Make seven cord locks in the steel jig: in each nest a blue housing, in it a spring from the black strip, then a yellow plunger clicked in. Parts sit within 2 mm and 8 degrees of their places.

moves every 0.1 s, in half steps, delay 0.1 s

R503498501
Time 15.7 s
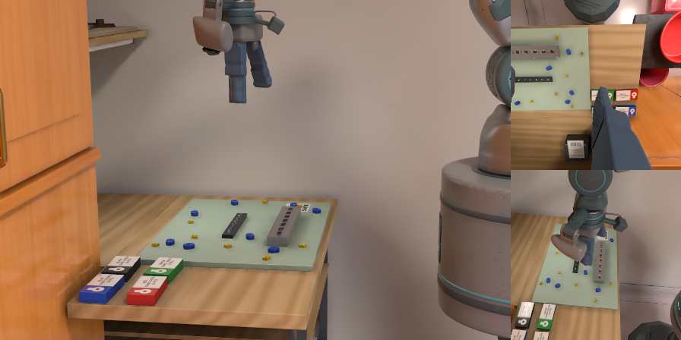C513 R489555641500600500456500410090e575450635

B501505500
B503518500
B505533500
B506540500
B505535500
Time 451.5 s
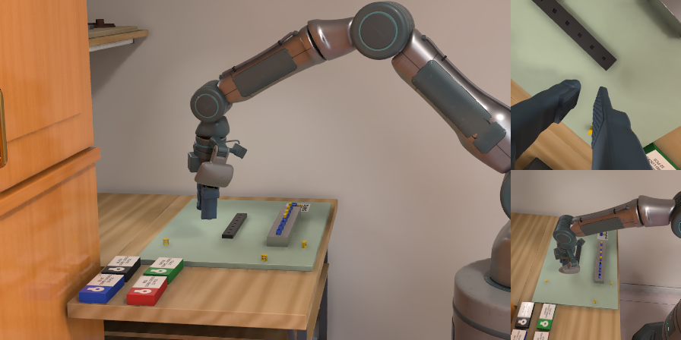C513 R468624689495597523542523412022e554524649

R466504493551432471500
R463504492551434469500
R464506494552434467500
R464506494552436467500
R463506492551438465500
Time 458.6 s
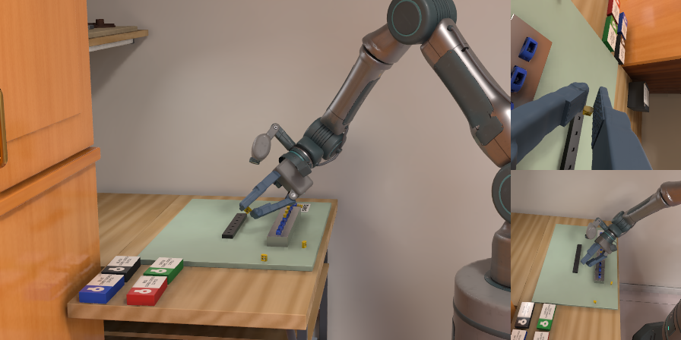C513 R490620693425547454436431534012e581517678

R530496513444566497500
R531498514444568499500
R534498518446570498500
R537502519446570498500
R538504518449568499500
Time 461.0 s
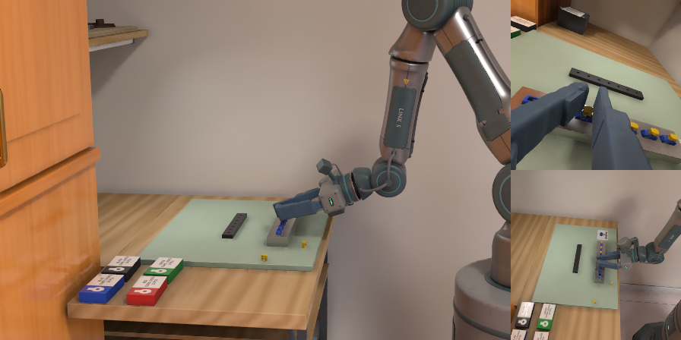C513 R505623700407534517516493598012e585511670

R504500494
hold
R501500496
R499500498497500499500
R497502499492498490500
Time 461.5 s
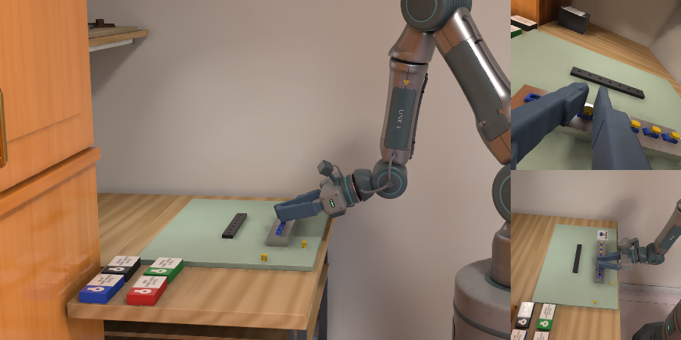C513 R506624700407534517516493598012e585511670

R496504501487498481500
R496506501484498478500
R498506501484500478500
R500506500490500484500
hold
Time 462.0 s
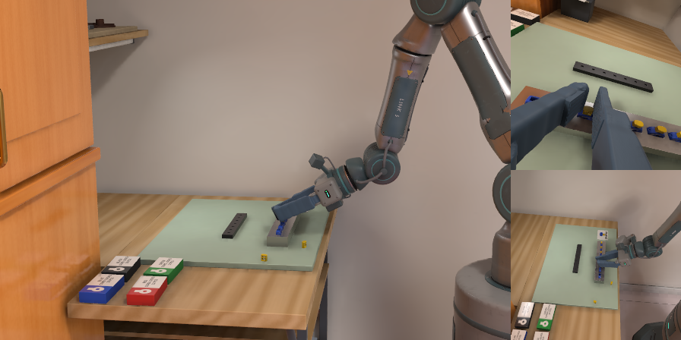C513 R505625700413548511514502599012e589507666

hold
hold
hold
hold
hold
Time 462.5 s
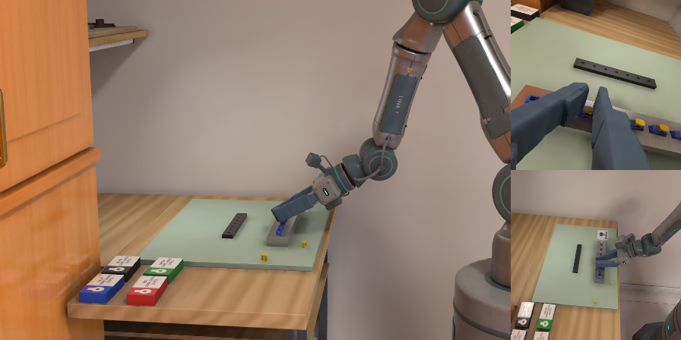C513 R505626701415551511514503599012e589507666

hold
hold
R501498497500500500505
hold
hold
hold
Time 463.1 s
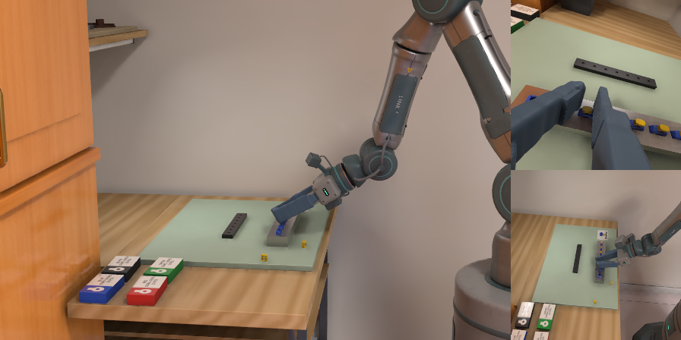C513 R505626700415551511514503599017e589507666

hold
R502498499
R501494502
R501486502
R503478497
R512476485503500501500
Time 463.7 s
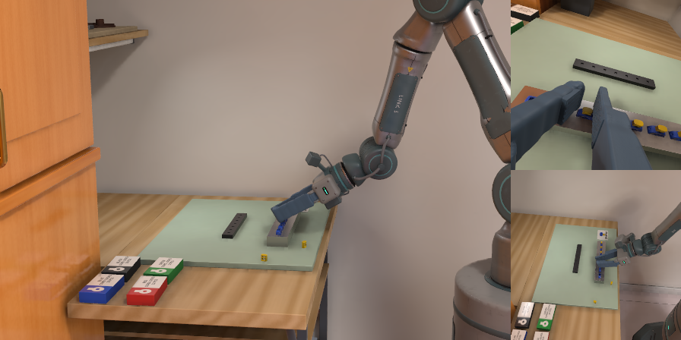C513 R505624701415551510514503599017e591505664

R520482474504500501500
R515494477504500499500
R505504490
R499510498
R500508500
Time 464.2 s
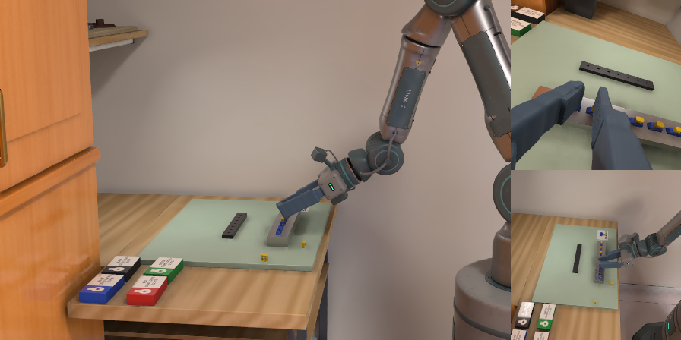C513 R507622697415551512514501599017e593504661

R501502497
R503502497
hold
hold
hold
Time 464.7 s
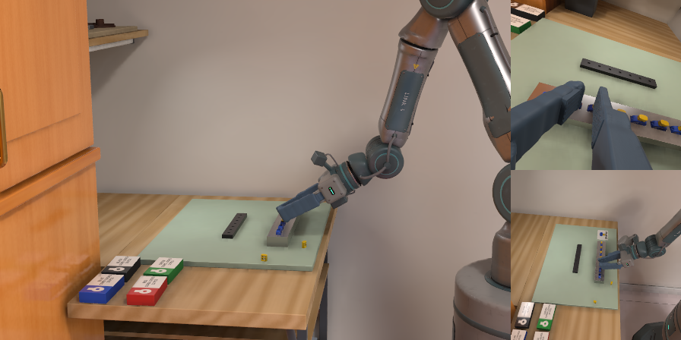C513 R507624697415551512514501599017e592504662

R499496498
R499492498
R502486499
R501482496500498500505
R496480476501484502500
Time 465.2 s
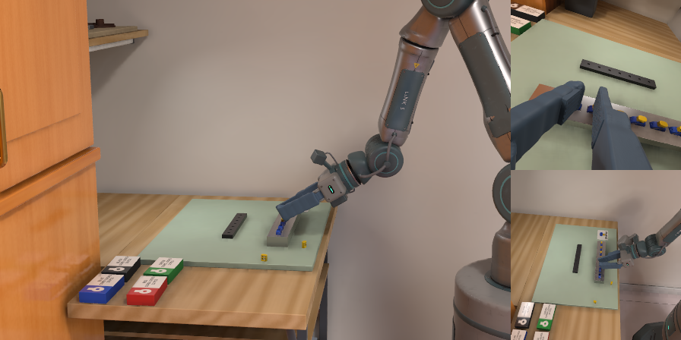C513 R507622697415551511514501599017e593503661

R487482452501468502500
R479488425501450502500
R474494403500436500500
R473504391498426501500
R474512386498420501500
